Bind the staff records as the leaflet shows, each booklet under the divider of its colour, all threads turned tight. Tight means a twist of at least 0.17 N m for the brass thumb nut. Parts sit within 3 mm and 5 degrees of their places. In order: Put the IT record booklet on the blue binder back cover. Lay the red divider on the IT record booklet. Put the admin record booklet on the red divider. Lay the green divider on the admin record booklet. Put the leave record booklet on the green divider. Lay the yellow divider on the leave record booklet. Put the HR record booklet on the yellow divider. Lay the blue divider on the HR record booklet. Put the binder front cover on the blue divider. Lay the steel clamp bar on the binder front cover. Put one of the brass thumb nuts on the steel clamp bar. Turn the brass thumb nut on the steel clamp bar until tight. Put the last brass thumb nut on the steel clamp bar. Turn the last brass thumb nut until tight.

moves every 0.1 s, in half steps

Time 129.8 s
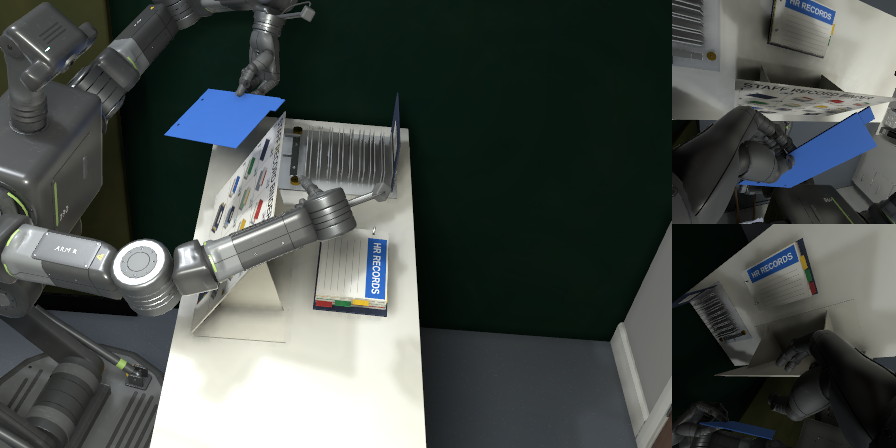C543 R510763558460513591524597497035t515522624i524572626m507572625r490540566l478539559e450754490 L476760621443528423463407494000t515459624i524448626m506447625r490458557l478458552e435753700

R392426543466464468500e477422492 L451516451500500517500t503482493i497511495r500499499l500500499
R389444552471468461500e471432481 L475506473
R402472556481474467500 L491502492
R426498548489484478500
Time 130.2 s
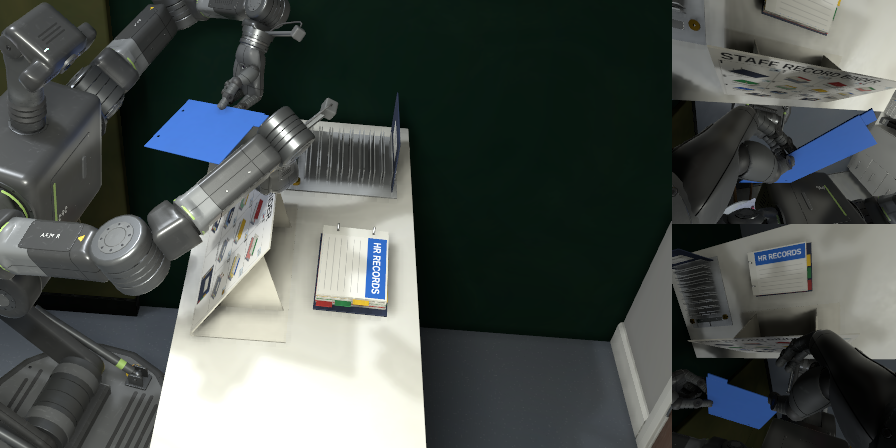C543 R489753566448540575547587486035t515522624i524572626m507572625r490540566l478539559e445741486 L470762614441524423470405494000t515460624i524449625m506447625r490457556l478458551e435754699

R457512532494492489500
R481510514
hold
hold
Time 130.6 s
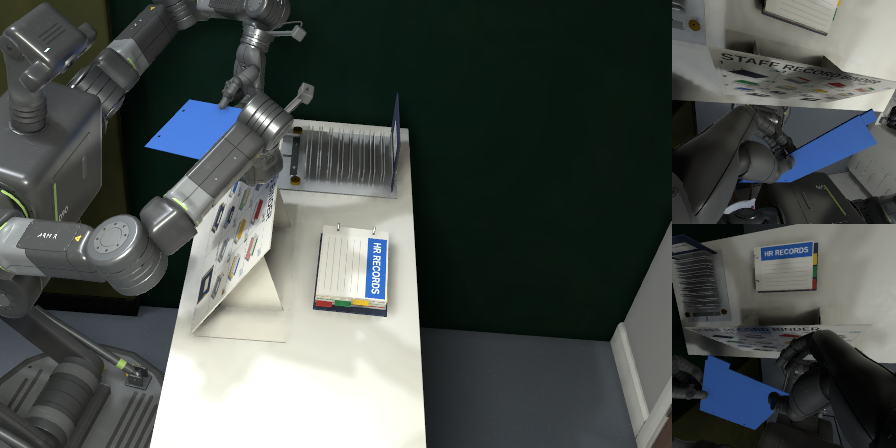C543 R484755571447545572551585485035t515522624i524572626m507572625r490540566l478539559e445740486 L470762615441524423470405494000t515460624i524449625m506447625r490457556l478458551e435754699

hold
R496502505508496507500t500502500i500496500m500498501
R496508511515492514500t500505500i500494500m500496501 Lt504481492
R495514516523488520500i500494500m500495500
